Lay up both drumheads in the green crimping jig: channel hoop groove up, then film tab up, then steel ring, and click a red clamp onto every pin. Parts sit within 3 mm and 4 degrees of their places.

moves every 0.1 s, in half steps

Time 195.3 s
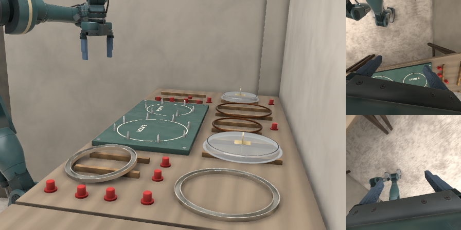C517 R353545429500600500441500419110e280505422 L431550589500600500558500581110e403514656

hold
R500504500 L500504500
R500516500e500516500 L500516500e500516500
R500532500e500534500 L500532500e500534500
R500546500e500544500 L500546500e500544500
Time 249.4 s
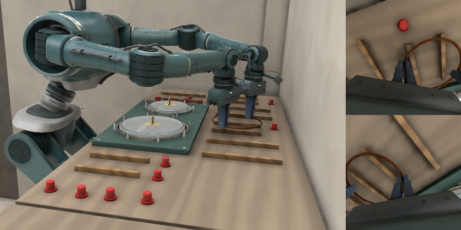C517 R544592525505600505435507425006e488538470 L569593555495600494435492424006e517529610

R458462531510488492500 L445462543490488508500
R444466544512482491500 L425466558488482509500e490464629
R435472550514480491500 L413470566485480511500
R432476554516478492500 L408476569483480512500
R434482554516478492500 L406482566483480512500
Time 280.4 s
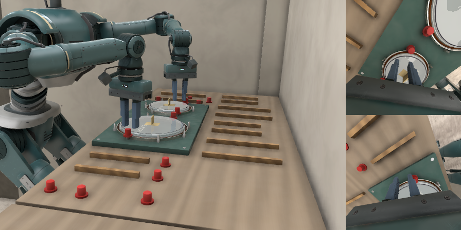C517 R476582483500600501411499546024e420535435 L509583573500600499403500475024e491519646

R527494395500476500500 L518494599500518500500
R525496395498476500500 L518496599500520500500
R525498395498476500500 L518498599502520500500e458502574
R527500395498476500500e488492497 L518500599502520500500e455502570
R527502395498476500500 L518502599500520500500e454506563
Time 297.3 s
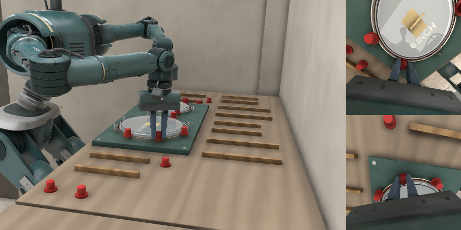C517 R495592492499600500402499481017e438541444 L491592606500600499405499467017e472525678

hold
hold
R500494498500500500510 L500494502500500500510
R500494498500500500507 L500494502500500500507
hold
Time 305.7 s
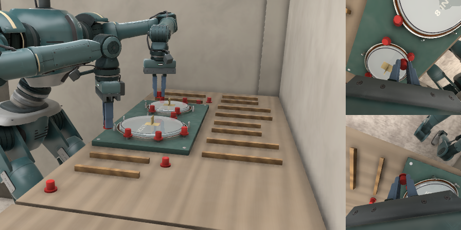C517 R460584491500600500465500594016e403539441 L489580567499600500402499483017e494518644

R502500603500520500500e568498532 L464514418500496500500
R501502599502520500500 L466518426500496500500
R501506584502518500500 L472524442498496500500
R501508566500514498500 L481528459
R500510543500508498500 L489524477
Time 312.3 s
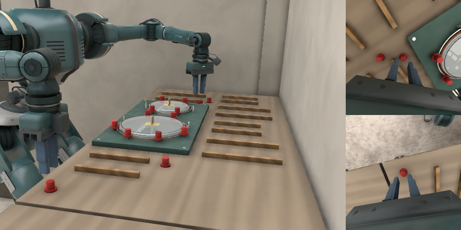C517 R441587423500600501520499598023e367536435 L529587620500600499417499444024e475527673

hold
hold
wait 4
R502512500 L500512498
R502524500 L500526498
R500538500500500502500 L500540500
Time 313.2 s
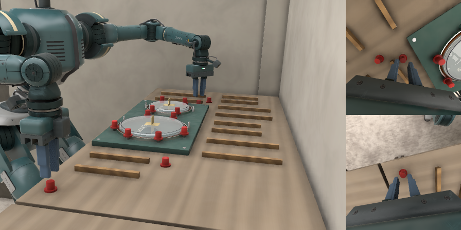C517 R441591423500600501520499598023e367537435 L529591620500600499417499444024e476527673

R500544500 L500548502
R500542500 L500544500
R500532500 L500532500
R500516500 L500516500
hold
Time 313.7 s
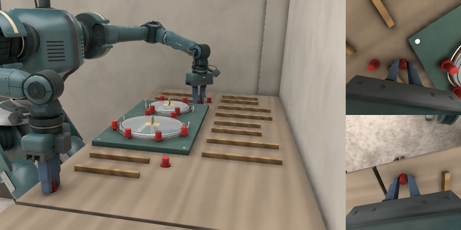C517 R441598423500600501520499598023e368539436 L529599620500600499417499444024e477529672

R500502500
hold
R500502500500500500477 L500502500500500498476
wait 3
R500500500
R500490500 L500496500
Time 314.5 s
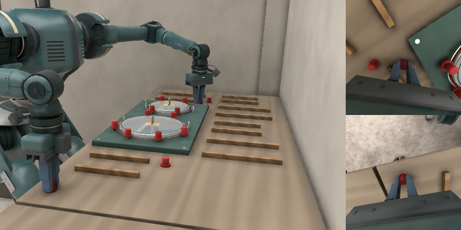C517 R441598423500600500520500598016e368539436 L529599620501600499417500444017e476529672

R501478502 L500490500
R504468511 L500476500
R506468528500502500500 L496468499500498502500
R511472556500506500500e502488499 L486462491500494502500
R517476584500508500500 L473462483500488500500
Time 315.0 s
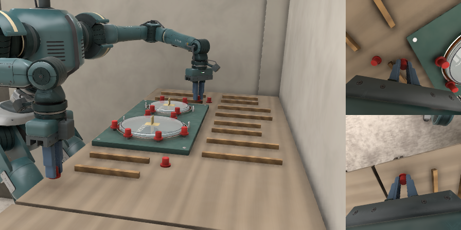C517 R442592429500600501521500598016e368537435 L528593619500600499418499442017e476528673

R521480602500510500500 L459462474500482500500
R522482608502512500500 L448468469500478500500e490486506
R522486610502512500500 L443474464500476500500e492488506
R522486610500510500500 L441478462500474502500
R522488610500510500500 L439482463500474502500
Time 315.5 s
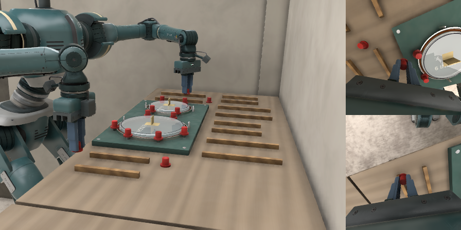C517 R448587457500600500531500595016e377537435 L515584611500600500431500428017e474526674

R523490610502512500500 L441484464500474500500
R523492610502512500500 L441488464500474500500
R522492610500510500500e575502513 L441492462500474502500
R522492610500510498500 L441494462500474502500
R522492610502512499500 L441494464500474502500
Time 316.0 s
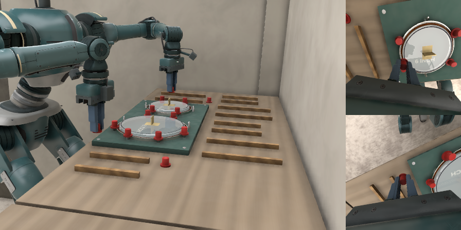C517 R453585482500600500539500592016e396539439 L501582603500600500448500415017e475525673

R523494610502512500500 L439496463500474500500
R523496610500512500500 L439500463500474500500
R522498610500512500500 L443504464498476500500
R522498610502512500500 L445506464498476501500
R522500610502510500500 L450510470500478502500
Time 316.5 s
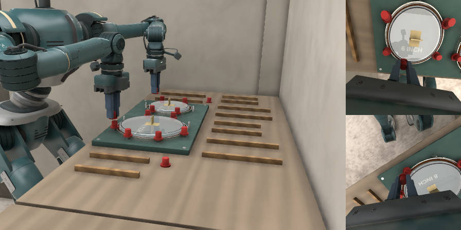C517 R460584514500600500549500587016e421540452 L484582593501600500470500404017e480523668

R521502604500510500500 L459516474500482502500e521488472
R518506589500508498500e561496564 L469520483500486500500
R514508571500508498500 L478520487500490500500
R509510547 L487516493
R506512528 L497512497
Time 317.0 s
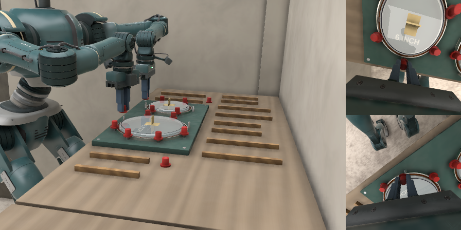C517 R464585535500600499555500583016e436540467 L476586588500600500481500402017e484522662

R504508511 L500506500
hold
R500500500
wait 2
R498508500 L502508500
R496518499 L501514502
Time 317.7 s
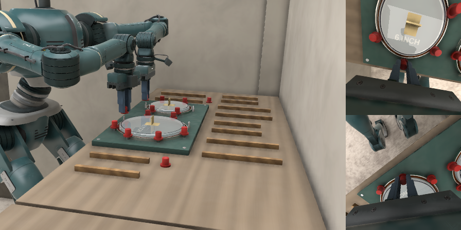C517 R465587537500600500555500583016e436541468 L476587588500600500481500402017e485522662

R496526499 L500522502
R498530500 L500526500
R500532500 L500528500
R500532500 L500526500
R500532502 L500526500
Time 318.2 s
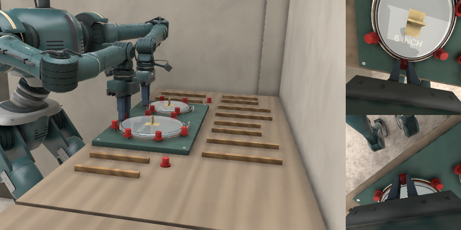C517 R464592537501600500555500583016e436544468 L476592588500600500481500402017e485524662

R498538501 L500532500
R498540501 L500534500
hold
hold
R498530501 L500524500
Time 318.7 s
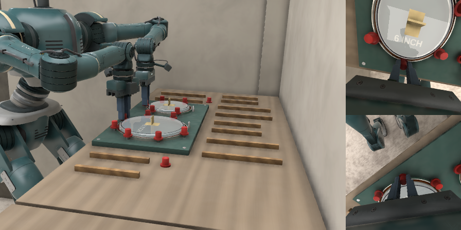C517 R464592537501600500555500583016e436544468 L476592588501600500481500402017e485525662

R498518501 L500514500
R498506501 L500504500
R498496501 L500496500
R498494501 L500494500
hold
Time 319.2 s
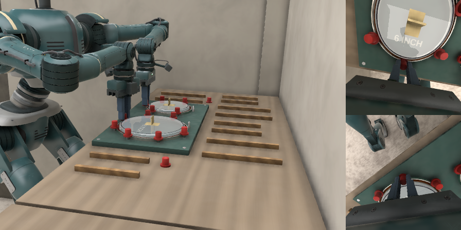C517 R464592537500600500555500583016e436544468 L476592588500600500481500402017e485525662

hold
R498494501500500500510 L500494500500500500510
R498494501500500500507 L500494500500500500507
hold
hold
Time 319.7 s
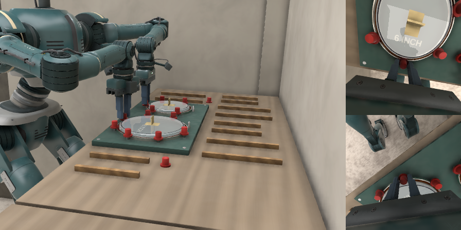C517 R464591537500600500556500583023e436544468 L476591588500600500481500402024e485524662

R502496500 L498496500
R500484500 L498486500
R503472497 L502476500
R504468491 L507470504
R513472472502496500500 L522470513
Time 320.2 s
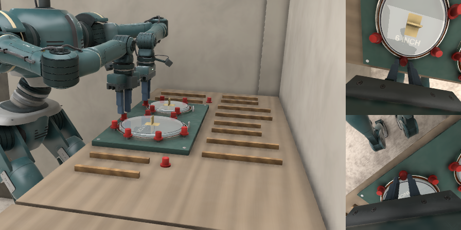C517 R464586536500600500555500583023e436541468 L477587589500600500481500402024e484523663

R525478446502492500500 L541476528
R538484425500490500500 L562482543
R543488412498488500500 L576488555
R545492406500486500500 L580492560
R548496402500486500500 L584496561
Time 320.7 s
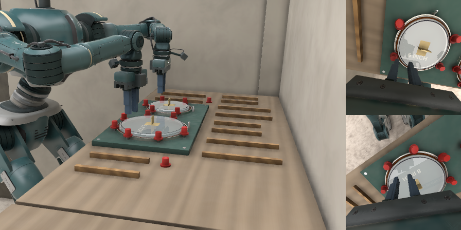C517 R473582517500600501547500588023e428538458 L493582600500600500481500402024e475525673

R548498402500486500500 L584498561
R548498402498486500500 L584500561
R548500402498484500500 L582500560500500498500
R547502404500484500500 L583502558
R546506402500486500500 L584504561
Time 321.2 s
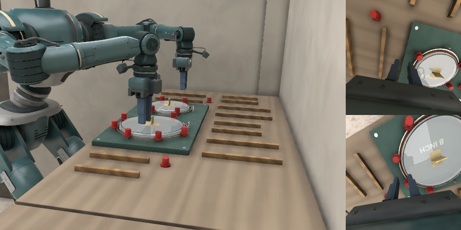C517 R486582491499600501535499594023e423536453 L515582615500600499481499402024e471528677

R546506402499486498500 L584506561e506494493
R545508404499486498500 L583508558e513490489
R544510408498486500500 L579508556
R540514419500488500500 L569512549
R534516434500490500500 L556516540
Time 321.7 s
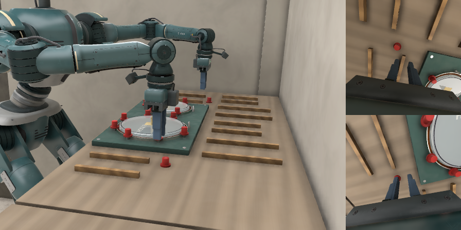C517 R497584467500600501524499597023e424536454 L536584630500600499481499402024e474526674

R524516452498492500500 L541516526
R515514473 L525514514
R507510487 L511512507
R503506497500498498500
hold
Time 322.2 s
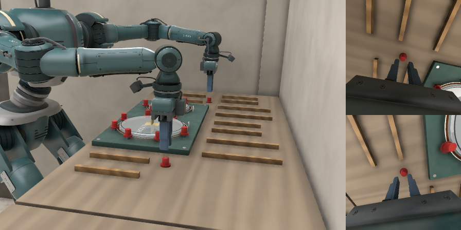C517 R501587460500600501520499598023e426536456 L542587634500600499481499402024e477527672

R500500500500500500500
hold
hold
hold
R500512502 L500512500
R500526502 L500526502
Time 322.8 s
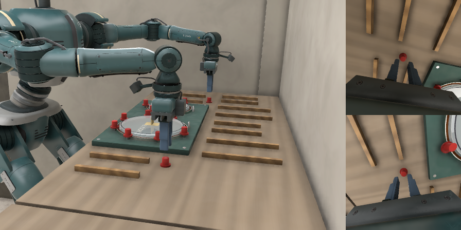C517 R501588460500600501520499598023e426536456 L542588634501600499481499402024e477527672

R500542502 L501540502
R502548500500498500500 L502548500
R502542500 L500544500
R500532500 L500532500
L500516500
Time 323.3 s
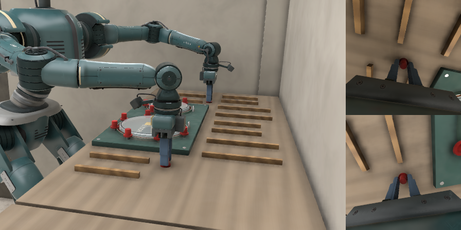C517 R501598460500600501519499598023e426541457 L542598634500600499481499402024e478529671

R500506500
R500502500
hold
R500502500500500500477 L500502500500500500476
hold
hold
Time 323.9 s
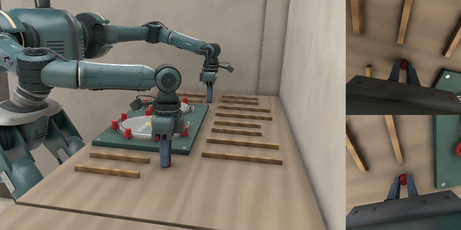C517 R501598460500600501519499598017e426541457 L542599634501600499481499402017e478529671

hold
R500500500 L500500500
R500490500 L500492500
R501476502 L500480500
R505460514500498500500 L497468493
R509454533500496500500 L494464482
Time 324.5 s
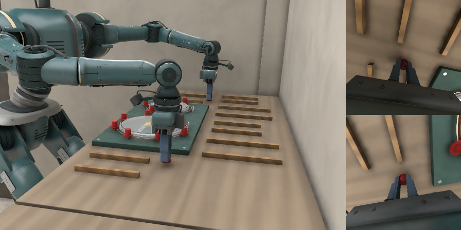C517 R501594461500600501519499598017e427539457 L542595634500600499481499402016e477529671

R514456563500490500500 L485466458
R521464587500484500500 L476470435e514484485
R525470602500482500500 L470472417
R526476607500482500500 L468476408
R526480607500482500500 L467482406
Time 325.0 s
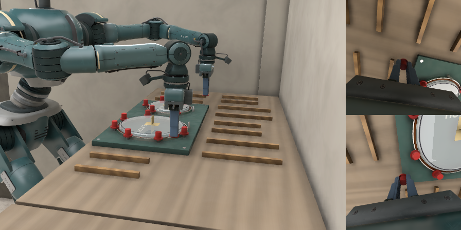C517 R507585483500600500506500600017e434536465 L536587617501600500481500402016e480525668

R526486607500482500500 L467484406
R526490607500482500500 L467488406
R526492609500482498500 L467490406e531482454
R526496607500482498500 L468494408
R525502602500484500500 L469498413
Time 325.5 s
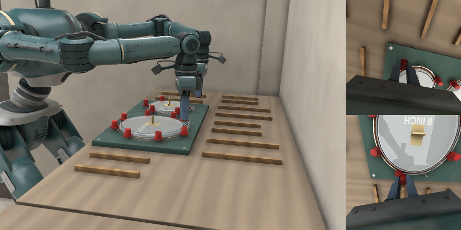C517 R513582511500600500489500599017e445533482 L527584592500600500481500402016e488522657

R523510587500486500500 L474506426
R518516570500488500500 L480510444
R511518542500492498500 L488510464
R505516522 L492512482
R501510506 L497508493
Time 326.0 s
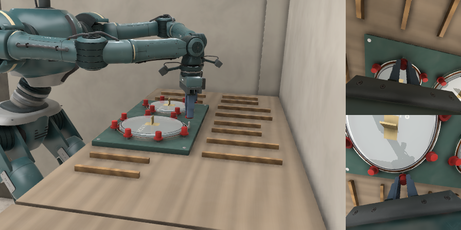C517 R517586527500600500481500598017e449534496 L522586580500600500481500402016e493522648

hold
hold
L500500500
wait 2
R500510500 L500508500
R500518498 L498516500
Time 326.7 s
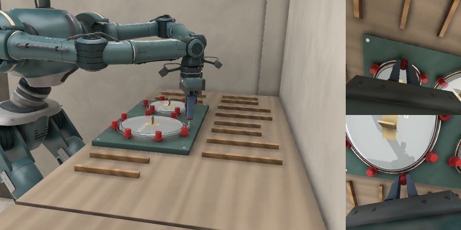C517 R517587527500600500481500598017e449535496 L522587579500600499481499402016e493522648

R500526498 L498524500
R500528500 L500528502
R500530500 L500532502
R500530500 L500532500
R500532500 L498532500
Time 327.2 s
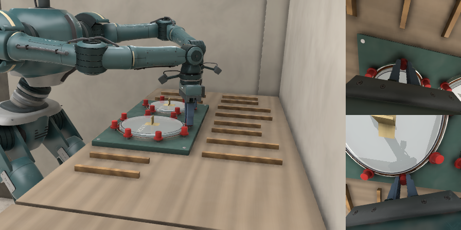C517 R517592527501600500481500598017e449538496 L522592579501600499482499402016e493524648

R500538500 L498538500
R500540500501500504500
hold
hold
R500528500 L498528500
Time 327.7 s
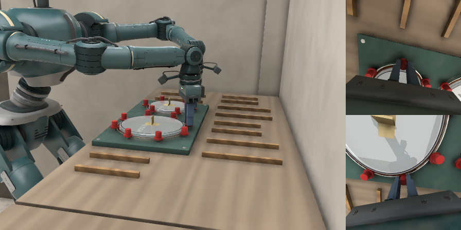C517 R517592527501600500481500598017e449538497 L522592579502600499482499402016e493524648

R500518500 L498518500
R500506500 L498506500
R500498500 L498496500e501492496
R500496500 L498494500e501490496
hold
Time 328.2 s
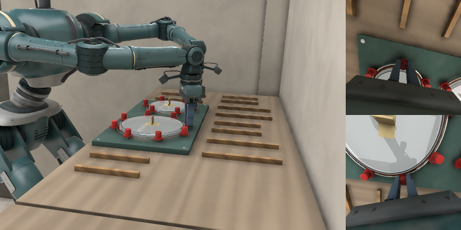C517 R517592527500600501481499598016e449538496 L522592579500600499482500402016e493524648

hold
hold
R500496500500500500524 L498494500500500500524
hold
R498498500
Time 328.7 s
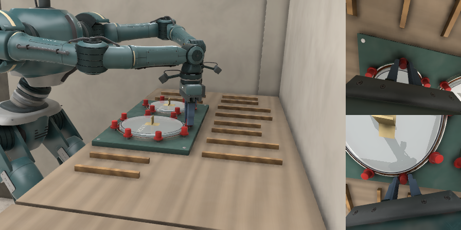C517 R517591527500600501481500598031e449537496 L522591579500600499481499402028e493523648

hold
hold
hold
R500500500
R500488500 L500498500
R500476500 L500494500
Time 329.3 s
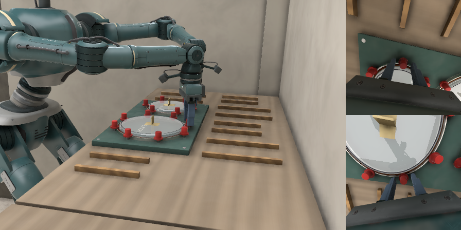C517 R517591527500600501481499598040e449537496 L522591579500600499482499402040e493523648

R496466493 L500488500
R490464483 L500484500
R475464459 L500478500
R460466435 L500474502
R449468418 L499470504
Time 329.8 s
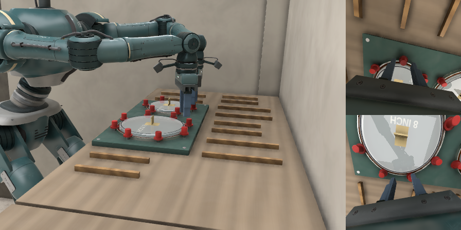C517 R512581519500600500481500598040e446533485 L522587580500600499481500402040e493521649

R444470413 L496468507
R443472409 L496464516
R442474406 L495462523
R441478408 L494462527
R441478408 L493462529
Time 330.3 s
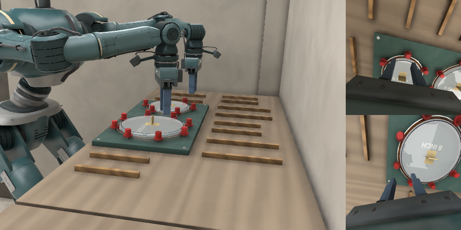C517 R499575497500600501481500598040e432531461 L521578583500600500481500402040e490519653

R442480406 L493466529
R442480406 L493470529
R442482406 L494476527
R443484409 L494480525
R443488409 L495486521
